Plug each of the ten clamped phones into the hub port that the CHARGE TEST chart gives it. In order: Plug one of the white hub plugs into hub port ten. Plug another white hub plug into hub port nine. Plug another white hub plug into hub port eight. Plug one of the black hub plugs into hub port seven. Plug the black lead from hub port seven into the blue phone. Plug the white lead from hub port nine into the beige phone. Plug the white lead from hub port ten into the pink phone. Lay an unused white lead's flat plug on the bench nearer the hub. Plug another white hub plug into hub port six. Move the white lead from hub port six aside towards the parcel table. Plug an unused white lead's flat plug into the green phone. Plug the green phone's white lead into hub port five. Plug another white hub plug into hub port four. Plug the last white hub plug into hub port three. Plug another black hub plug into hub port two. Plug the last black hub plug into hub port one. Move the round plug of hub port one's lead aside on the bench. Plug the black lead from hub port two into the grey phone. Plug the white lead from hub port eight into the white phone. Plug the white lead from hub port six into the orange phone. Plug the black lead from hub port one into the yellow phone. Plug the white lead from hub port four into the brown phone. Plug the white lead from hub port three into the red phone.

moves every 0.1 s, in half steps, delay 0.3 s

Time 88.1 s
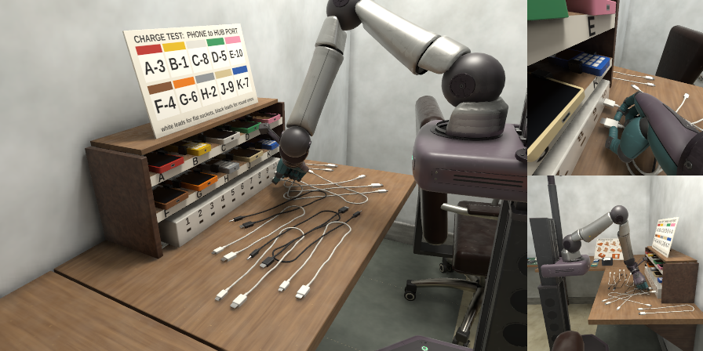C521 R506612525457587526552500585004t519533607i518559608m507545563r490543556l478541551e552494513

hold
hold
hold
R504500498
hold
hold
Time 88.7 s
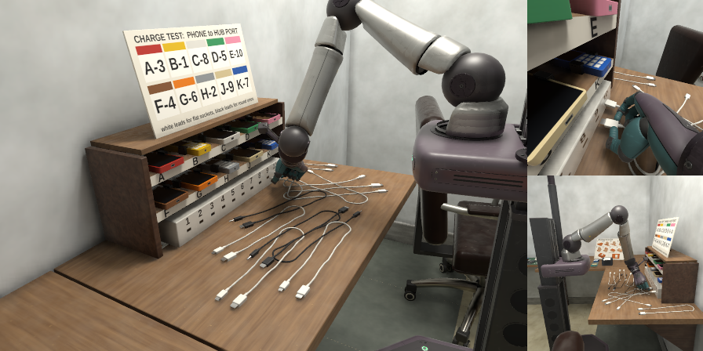C521 R506612525457586526552500585004t518533606i518560608m507545563r490543556l478541551e552494513

hold
R497498504500508500500
R493498508500516500500
R492498507500516500500
R494498506
R496498505
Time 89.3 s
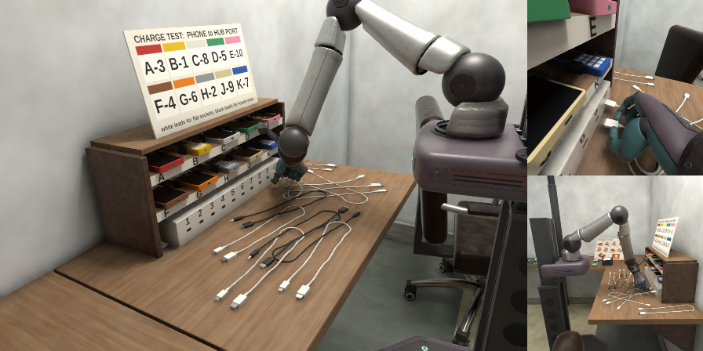C521 R505612526458586528556500583004t518533606i518560608m507545563r490543556l478541551e552495513

R496498505
R496500505
R496498505
hold
Rt501506497i502493496
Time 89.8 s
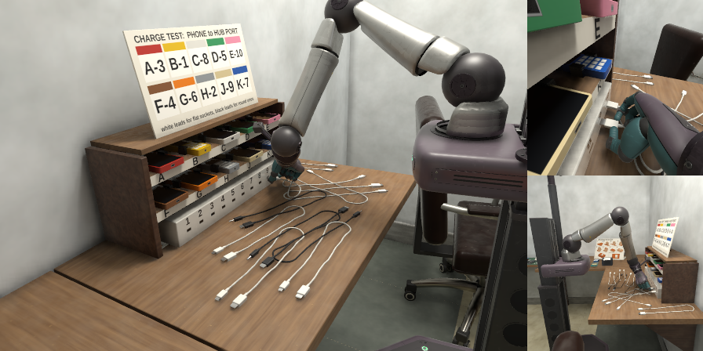C521 R504612527460587530559500581004t518533606i518560608m507545563r490543556l478541551e551496513

Rt501507497i501491496
Rt502508496i502490495
Rt502509496
Rt502513494i503487492
R500500500500502500500t503519489i504481487m500500501r500500501
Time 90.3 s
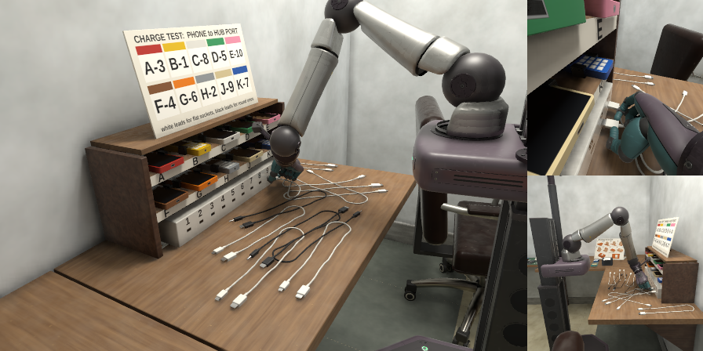C521 R504612527460587530559500581004t517533606i518560608m507545563r490543556l478541551e551496513

R498500501500504500500t503522487i504479485
R496498502500506500500r499500500
R496498502498508501500m500500499r500500499
R495498503498508501500
R493500504500508500500
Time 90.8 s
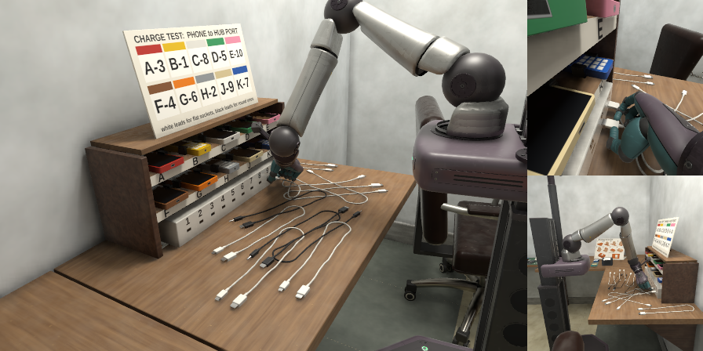C521 R503612527460587531560500580004t517533606i518559608m507545564r490543557l478541551e550496512

R491500505500508500500
R489498506
R489498506500506500500
R490498508
R490498508
